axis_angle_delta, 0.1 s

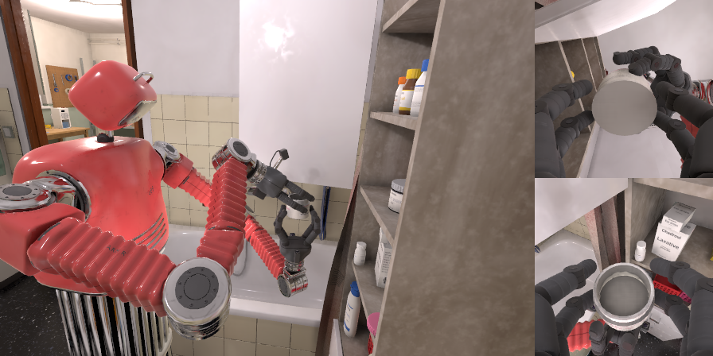R 520 108 218, 73 42 -54, 50 -86 0, 53, tips 19 -35 147, 18 34 146, -18 35 146, -18 -35 147. L 516 106 178, 0 0 100, -98 -19 0, 63, tips 18 40 147, 18 -40 147, -18 -40 147, -18 40 147. Camera 521 -605 487, -13 95 -29, 99 14 4

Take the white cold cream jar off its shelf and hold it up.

right position: 0.0 0.0 -0.6; gripper: 5.3; thumb: 0.0 0.0 0.0; index: 0.0 0.0 0.0; middle: 0.0 -1.3 -0.3; ring: 0.0 1.3 -0.2
left gripper: 4.5; thumb: 0.0 -1.0 0.0; index: 0.0 1.1 0.0; middle: 0.0 1.1 0.0; ring: 0.0 -1.1 0.0
